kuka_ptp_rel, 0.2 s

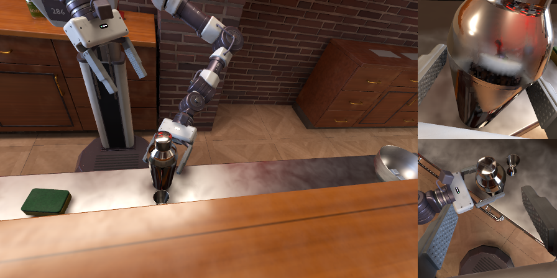R joints 108 1 -83 97 -70 -11 -40, 521 180 334, 41 46 -79, 75 -67 0, 80. L joints 34 64 -70 104 11 -8 -120, 599 258 109, 84 -46 -30, -49 -87 -5, 95. Torso joints 801. Camera 972 230 632, -64 26 -72, 19 97 17

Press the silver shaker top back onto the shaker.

R: PTP_REL {A1 0.05, A2 -0.02, A3 0.02, A4 0.11, A5 -0.05, A6 -0.03, A7 0.14}
L: PTP_REL {A1 -1.56, A2 2.90, A3 0.09, A4 2.91, A5 1.36, A6 0.03, A7 0.15}
L: GRIP(103.5)
